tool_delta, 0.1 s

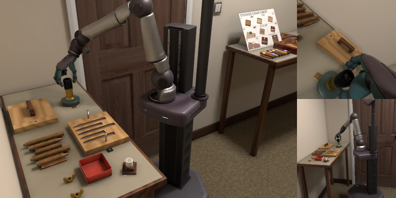R -410 558 1246, 1 100 0, -82 1 -57, 49, tips 15 15 124, 24 79 125, 7 79 126, -10 40 64, -22 40 58. Base. Camera 674, 0 47 88, 100 1 0

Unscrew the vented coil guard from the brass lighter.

R501499499499499547499t500500500i500501500m500500500r500500501l500500501 B500500500
